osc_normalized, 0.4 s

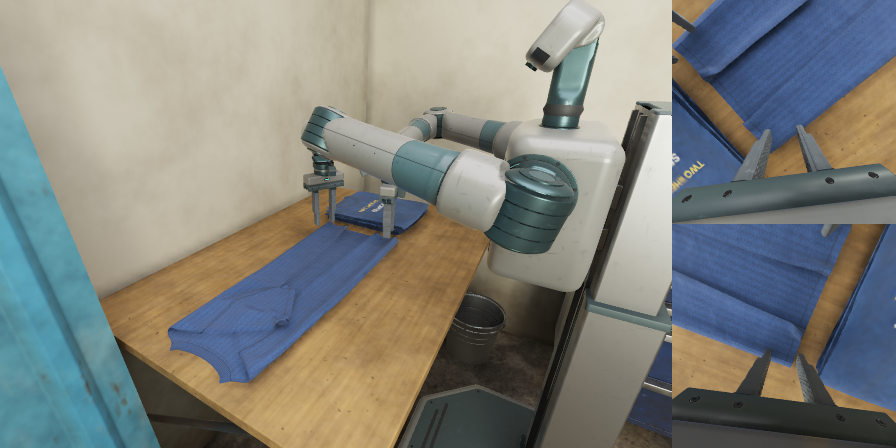R 456 -155 52, 0 0 -100, 22 -98 0, 46. L 679 -120 56, 0 0 -100, 50 86 0, 46. Base. Camera 62 814 538, 48 -78 -41, -85 -52 -1

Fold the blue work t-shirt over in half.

[0.003, 0.003, -0.041, 0.002, 0.003, -0.183, 0.28, -0.006, -0.113, -0.055, 0.001, -0.010, 0.359, 0.28, 0.000, 0.000, 0.000]
